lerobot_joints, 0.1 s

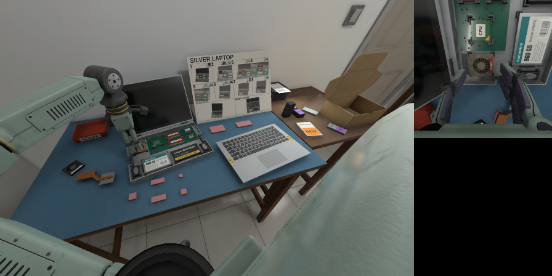R joints -44 110 84 100 70 92 46, 718 -73 54, 1 0 -100, -98 22 -1, 65. Torso joints 530. Base. Head -38 44. Camera 221 -51 464, 57 -44 -69, -61 -79 0
{"j1.pos": -44.2, "j2.pos": 109.7, "j3.pos": 84.0, "j4.pos": 99.7, "j5.pos": 70.0, "j6.pos": 92.0, "j7.pos": 45.7, "grip.pos": 54, "t1.pos": 530.3, "forward.pos": 0.0, "left.pos": 0.0, "turn_left.pos": 0.0, "pan.pos": -37.7, "tilt.pos": 43.8}

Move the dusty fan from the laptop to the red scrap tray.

{"j1.pos": -42.9, "j2.pos": 109.1, "j3.pos": 85.0, "j4.pos": 98.9, "j5.pos": 70.4, "j6.pos": 91.5, "j7.pos": 44.7, "grip.pos": 54, "t1.pos": 530.3, "forward.pos": 0.0, "left.pos": 0.1, "turn_left.pos": 0.0, "pan.pos": -37.6, "tilt.pos": 43.8}
